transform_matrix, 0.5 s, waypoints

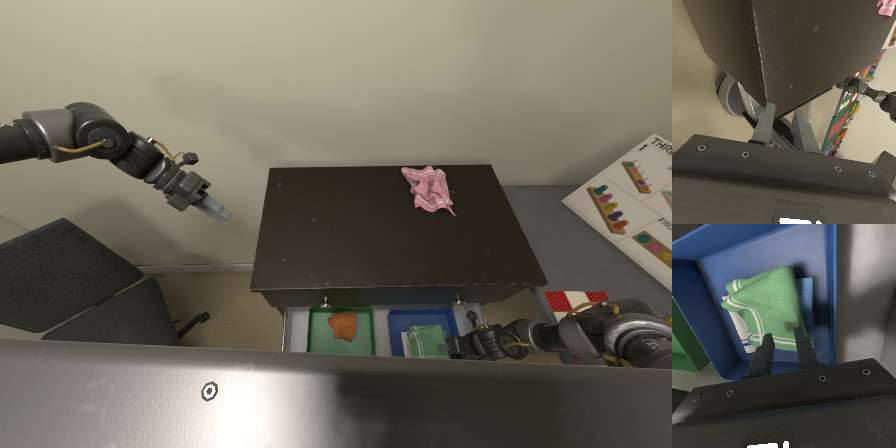R 260 -370 81, 3 29 -96, 9 -95 -29, 29. L 474 299 524, -16 -62 -77, -20 -74 64, 26. Base. Camera 120 3 1051, 54 2 -84, 4 -100 0
right matrix: 0.995 0.095 0.032 0.260 0.081 -0.954 0.290 -0.370 0.058 -0.286 -0.957 0.081; gripper: 0.029
left matrix: 0.966 -0.199 -0.164 0.474 -0.258 -0.739 -0.623 0.299 0.003 0.644 -0.765 0.524; gripper: 0.026
base: 0.000 0.000 0.000

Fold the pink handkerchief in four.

right matrix: 0.963 -0.088 0.256 0.233 -0.166 -0.939 0.302 -0.404 0.213 -0.333 -0.918 0.228; gripper: 0.030
left matrix: 0.966 -0.200 -0.163 0.474 -0.258 -0.739 -0.623 0.299 0.004 0.644 -0.765 0.524
